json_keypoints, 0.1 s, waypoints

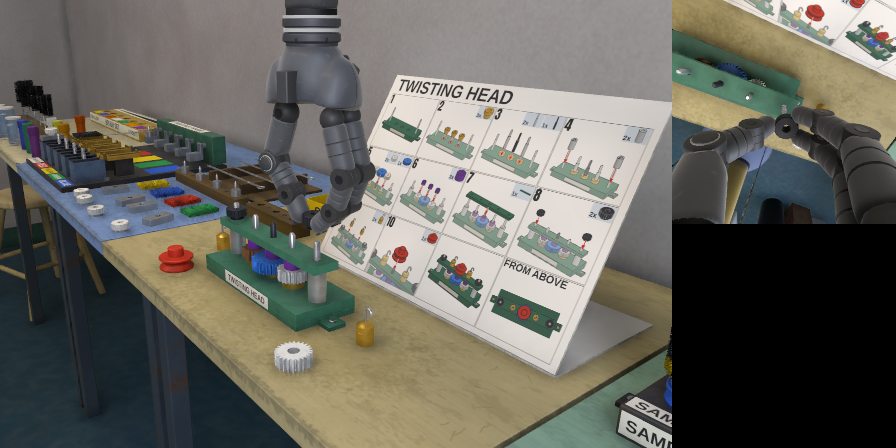R 612 -72 137, 0 -1 -100, 43 -90 1, 17, tips 0 -20 176, 15 18 178, -15 20 179. Base. Camera 316 -656 334, 46 83 -31, 88 -48 0
{"arm": {"points": [611.6, -70.9, 256.9, 604.0, -54.9, 136.8, 619.7, -88.2, 137.0], "thumb": [0.0, -20.5, 176.4], "index": [15.2, 17.6, 177.8], "middle": [-15.2, 20.0, 178.5]}, "base": [0.0, 0.0, 0.000]}

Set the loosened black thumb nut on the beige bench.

{"arm": {"points": [602.7, -77.4, 261.9, 602.1, -66.8, 141.8, 603.2, -88.9, 141.9], "thumb": [0.0, -8.5, 171.4], "index": [15.2, 8.7, 174.7], "middle": [-15.2, 9.1, 174.9]}, "base": [-0.1, 0.1, 0.000]}
